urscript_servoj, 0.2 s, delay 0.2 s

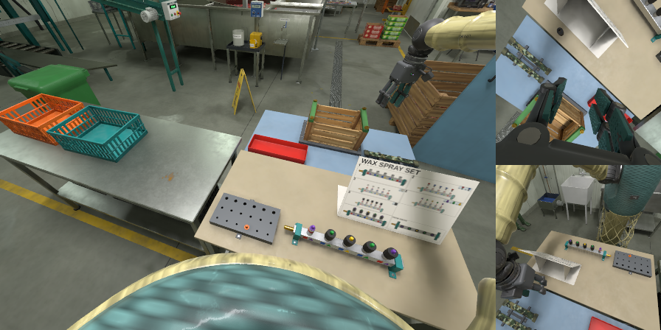R joints 125 32 28 59 138 76 -11, 927 -464 403, -2 2 -100, -26 96 2, 52. Torso joints 825. Base. Camera 129 9 802, 66 10 -74, 15 -99 0
servoj([2.1734, 0.5537, 0.4961, 1.0359, 2.4156, 1.3331, -0.1893])
rq_move(136)
set_torso([0.825])
set_base([0.000, 0.000, 0.0000])

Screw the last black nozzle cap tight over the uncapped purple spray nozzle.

servoj([2.1190, 0.6514, 0.4970, 1.1107, 2.3458, 1.2611, -0.4412])
set_base([0.000, 0.000, -0.0002])
